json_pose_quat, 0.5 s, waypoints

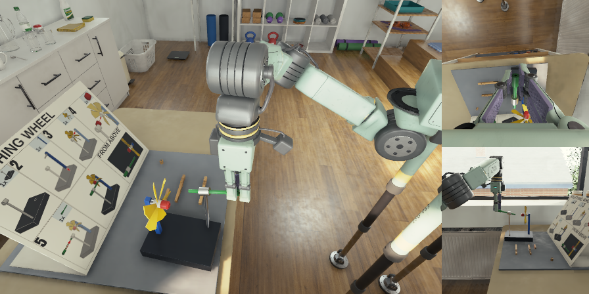R 517 398 1025, -4 -1 -100, -28 96 1, 13. Base. Camera 402 677 1405, 36 -65 -67, -88 -47 -1
{"arm": {"position": [0.517, 0.398, 1.025], "rotation": [0.021, 0.143, -0.989, 0.000], "gripper": 0.013}, "base": [0.000, 0.000, 0.000]}

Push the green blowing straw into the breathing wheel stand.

{"arm": {"position": [0.554, 0.408, 1.016], "rotation": [0.017, 0.138, -0.990, 0.003], "gripper": 0.000}}
